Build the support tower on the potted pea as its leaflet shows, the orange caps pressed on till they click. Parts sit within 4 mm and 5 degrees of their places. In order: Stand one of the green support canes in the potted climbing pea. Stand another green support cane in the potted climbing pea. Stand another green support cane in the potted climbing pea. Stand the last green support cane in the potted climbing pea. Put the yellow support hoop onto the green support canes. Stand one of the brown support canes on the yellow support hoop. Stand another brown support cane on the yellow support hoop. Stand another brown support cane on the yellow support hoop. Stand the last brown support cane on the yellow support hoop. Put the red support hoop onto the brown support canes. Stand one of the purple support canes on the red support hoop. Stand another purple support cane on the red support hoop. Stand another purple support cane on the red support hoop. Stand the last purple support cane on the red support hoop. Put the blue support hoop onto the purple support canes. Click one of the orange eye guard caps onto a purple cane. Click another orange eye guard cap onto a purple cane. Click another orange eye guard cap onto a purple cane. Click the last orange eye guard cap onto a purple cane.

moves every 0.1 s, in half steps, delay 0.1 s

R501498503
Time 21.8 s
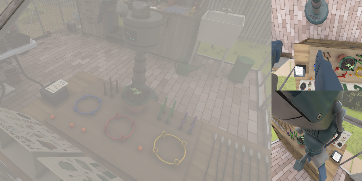C541 R463590492499600499574500432090e494467561

R501502503
R501514503e498518496
R501530503e498534499
R500542504e498546496
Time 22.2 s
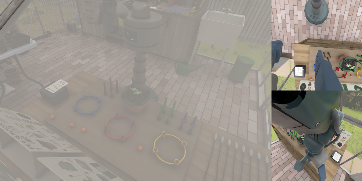C541 R463592492499600499574500432090e494468561

R501550503e495548492
R501546503e497546493
R501540503e498544496
R500534504e498542499
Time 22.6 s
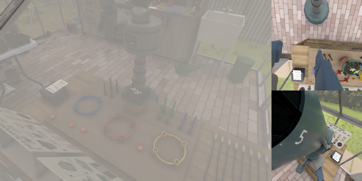C541 R463603492500600500574500432090e494478560

R500536504e498542499
R501538503e498542496
R501536503e498542496
R501532503e500540500
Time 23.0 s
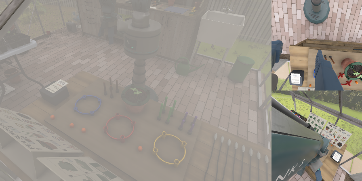C541 R463612492500600500574500432090e494487560

R501522503e502536504
R501508503
hold
hold
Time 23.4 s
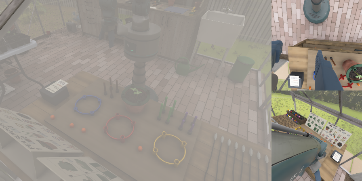C541 R463616492499600499574500432090e494493561

hold
hold
hold
B503504500
B507511500
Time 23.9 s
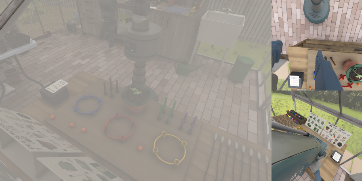C541 R463616492500600499574500432090e494493561

B512519500
B518527500
B523534499
B526540499
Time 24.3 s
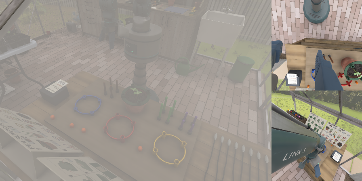C541 R465616484500600499574500432090e496493552

B529545499
B533550500
B535554500
B537556499
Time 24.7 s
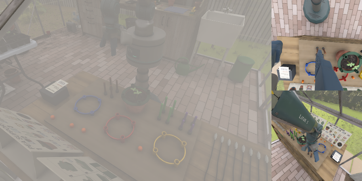C541 R470616461500600499573500432090e502493530

B537557499
B537557499
B537556499
B536554499
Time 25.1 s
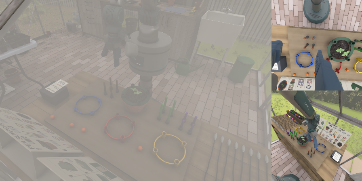C541 R478616432500600500573500432090e509493501

B533551500
B530546500
B527541500
B523535499
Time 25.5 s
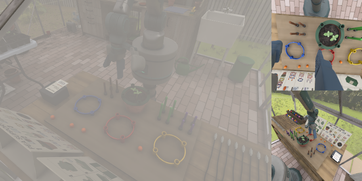C541 R484616406499600500573500432090e516493475

B518528499
B513520500
B508513500
hold
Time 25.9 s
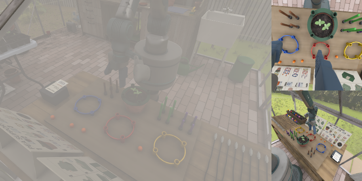C541 R488616392499600500573500432090e519493461

hold
hold
hold
hold
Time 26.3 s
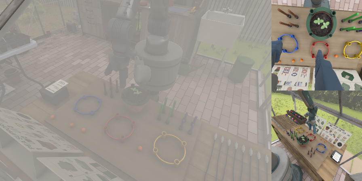C541 R488616391500600499573500432090e520493459

hold
hold
R522504502500498500496
R548514500500496500477
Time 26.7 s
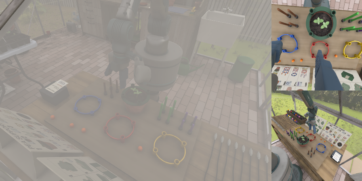C541 R488616390500600500573500432090e520493459

R574524496500492500500
R593530493500488500468
R601534494500484500500
R602534497500484500476
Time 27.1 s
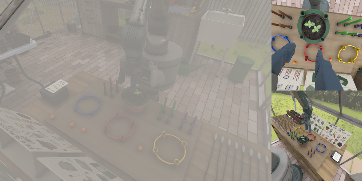C541 R503621389499600500577500436053e525493457

R600536496499484497500
R599538497499484497487
R595538497498488499500
R588536497498492499500
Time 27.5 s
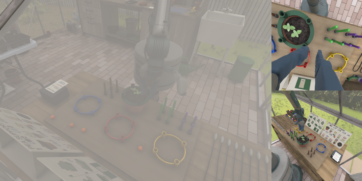C541 R525630388499600500584501446022e534495451

R565532499
R539526499
R516520501
R505514503
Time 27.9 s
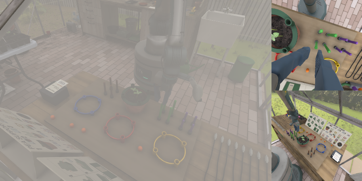C541 R540638387499600500586501449021e541498446

R501506503
hold
hold
hold
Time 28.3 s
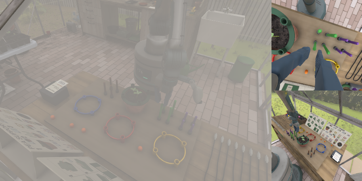C541 R541640387500600500586500449021e541500445

hold
R500496504
R500494504
hold
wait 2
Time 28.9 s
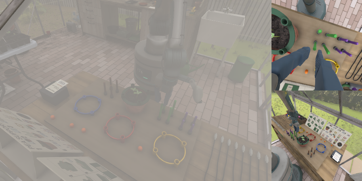C541 R540640387500600500586500449021e541499445

R501514506
R502530508
R502542508
R500544504
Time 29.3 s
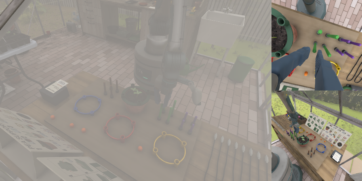C541 R541644388500600500586500449021e541501443

R497534505
R497518505
R498506506500500500500
hold
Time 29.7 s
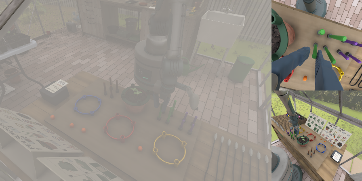C541 R540651388500600500586500449021e541505438

R499498502500500500478
hold
hold
hold
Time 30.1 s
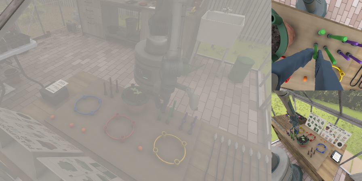C541 R540651388500600500586500449011e541505437

R501492503
R501474503
R496452502
R481432500
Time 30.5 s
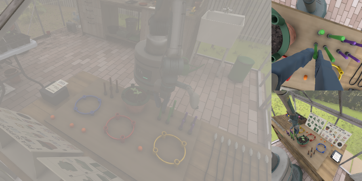C541 R540648388500600500586500449010e541504439

R461424494
R435430486
R417442482500500500500
R407450485
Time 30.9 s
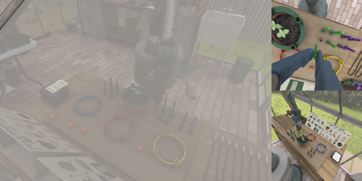C541 R529633386500600500586500449010e536497448

R404452493500498500500
R406454509
R407456526
R415458547499500502500
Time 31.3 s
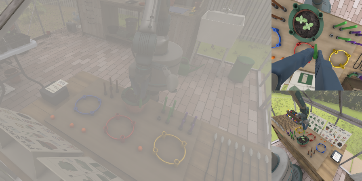C541 R509623385501600500587499450010e527495453

R425462564
R439466575500500500500
R450476577
R465492561
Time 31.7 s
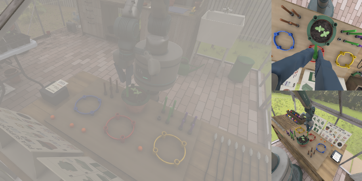C541 R493616399502600499587498450010e523490464

R481506537
R494514517
R500514507
R501508503
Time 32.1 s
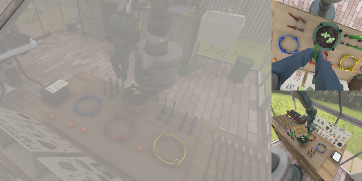C541 R489617406501600499587499450010e521489468

hold
hold
hold
R501510503
R498522503
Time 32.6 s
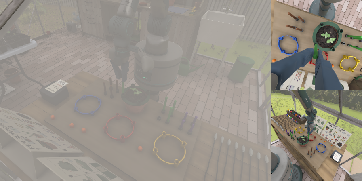C541 R489618406501600499587499450010e521489467

R496526502
R499524502
R502518504
R501512503
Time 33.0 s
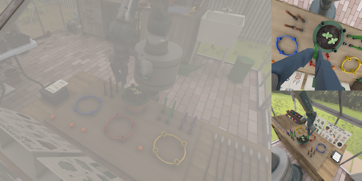C541 R488624406501600500587499450010e519491464

R501506503
hold
hold
R501500503500500500511
hold
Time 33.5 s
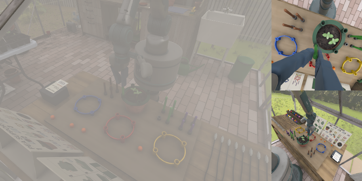C541 R488626406501600499587499450010e518492463

hold
hold
R503484502
R504462500
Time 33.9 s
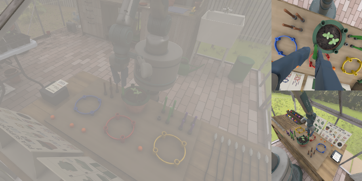C541 R488626406501600500587499450021e518492463

R513444499
R525438497
R550452497
R579480496
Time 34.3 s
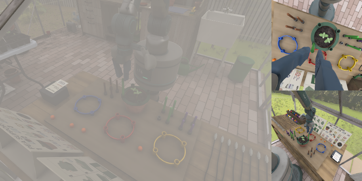C541 R492615405501600499587499450021e522488469

R597508494500500500500
R603524492
R601532494
R601538494500500500500
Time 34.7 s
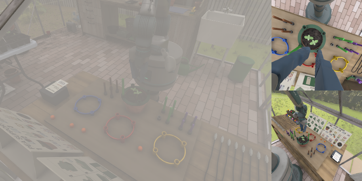C541 R513617403500600499587500450021e530486470

R600544496
R597550494498502499500
R591554495
R586554496498500499500
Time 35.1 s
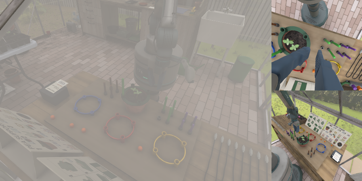C541 R535627402499600499586500449021e537489463

R569548500
R545540500
R523530501
R509520501
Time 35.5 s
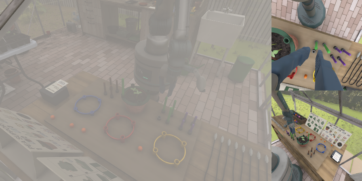C541 R548637401499600499586500449021e544493454

R502510504
R500504504
hold
hold
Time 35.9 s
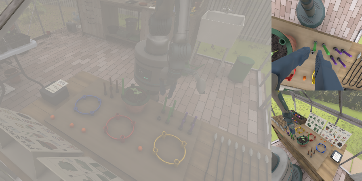C541 R548640401500600499586500449021e545495452

hold
R501512503
R501530503
R500542504
R498544503
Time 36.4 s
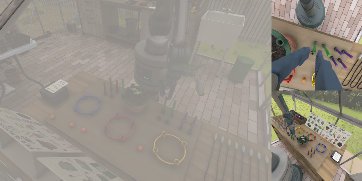C541 R548643401500600499586500449021e545497449

R497534505
R497520505
hold
hold
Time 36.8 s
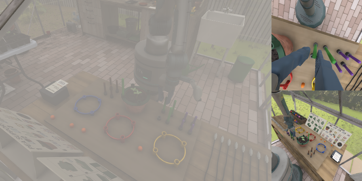C541 R548651401500600499586500449021e545501443

hold
R501498503500500500479
hold
hold
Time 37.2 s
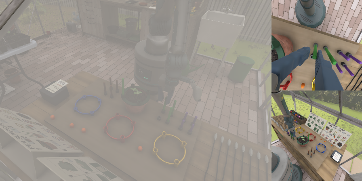C541 R548652401500600499586500449021e545501443

hold
hold
hold
R499486502
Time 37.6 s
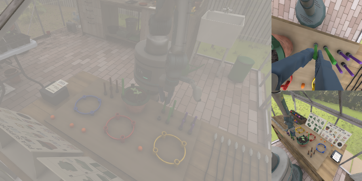C541 R548652401500600499586500449010e545501442

R499464502
R495442508
R485426524
R471422541
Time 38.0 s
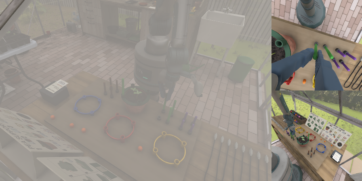C541 R547643402500600499586500449010e544497448

R456430557500500500500
R445440567
R441444569
R437446561
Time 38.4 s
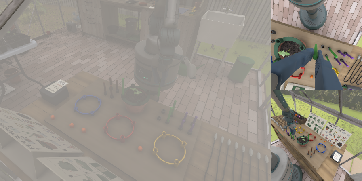C541 R537628414501600498586499450010e540487467

R427446550500500500500
R417450539
R409456530
R408468521502500501500
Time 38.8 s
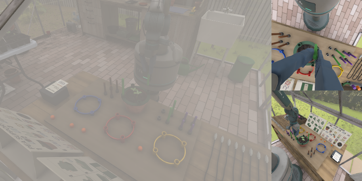C541 R520617424501600497586497450010e536482485

R411480516
R429496514
R459514509
R481522504
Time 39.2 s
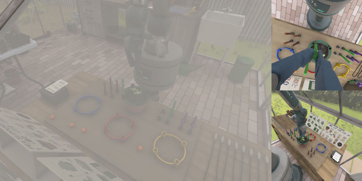C541 R503615427502600498586497450010e532481488

R493520503
R499510502
hold
R501500503
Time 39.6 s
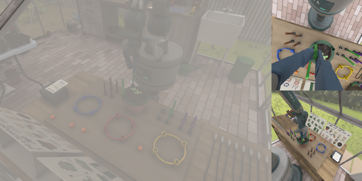C541 R501618427501600498586498450010e530482484

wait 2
R502498501
hold
R503498502
hold
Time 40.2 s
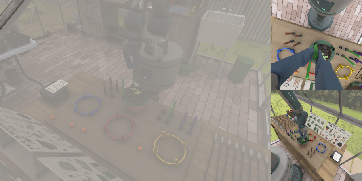C541 R501619427501600498586498450010e530482484

R502498501
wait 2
R498510503502500501500
R497522505
R498526503501500503500
